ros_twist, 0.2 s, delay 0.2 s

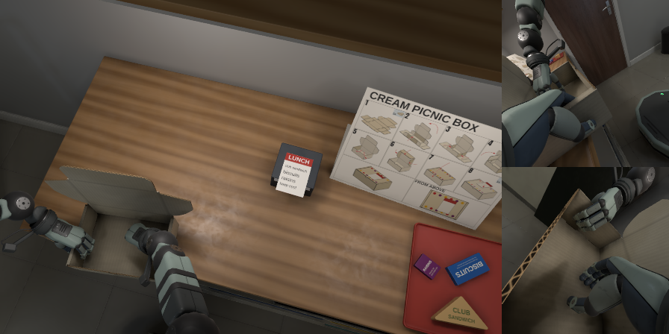R 515 20 875, -2 1 -100, 25 97 0, 32, tips 14 15 104, 17 59 105, 4 60 105, -10 63 102. L 438 165 894, -33 -11 -94, -15 99 -7, 4, tips 13 -34 102, 17 -50 104, 3 -51 103, -10 -55 101. Base. Camera 406 -318 1952, 35 11 -93, 30 -95 0

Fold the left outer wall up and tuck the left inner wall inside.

right_twist: {linear: {x: 0.000, y: 0.000, z: 0.000}, angular: {x: 0.00, y: 0.00, z: 0.00}}
right_gripper: {position: 0.029}
right_thumb: {thumb_x: 0.000, thumb_y: 0.005, thumb_z: 0.000}
right_index: {index_x: 0.000, index_y: 0.000, index_z: 0.000}
right_middle: {middle_x: 0.000, middle_y: 0.000, middle_z: 0.000}
right_ring: {ring_x: 0.000, ring_y: 0.000, ring_z: 0.000}
left_twist: {linear: {x: -0.004, y: 0.000, z: -0.055}, angular: {x: 0.00, y: 0.00, z: 0.00}}
left_gripper: {position: 0.000}
left_thumb: {thumb_x: -0.007, thumb_y: 0.029, thumb_z: 0.027}
left_index: {index_x: 0.003, index_y: -0.019, index_z: 0.011}
left_middle: {middle_x: -0.005, middle_y: -0.009, middle_z: 0.008}
left_ring: {ring_x: 0.000, ring_y: 0.005, ring_z: 0.000}
cmd_vel: {linear: {x: 0.000, y: 0.000}, angular: {z: 0.00}}
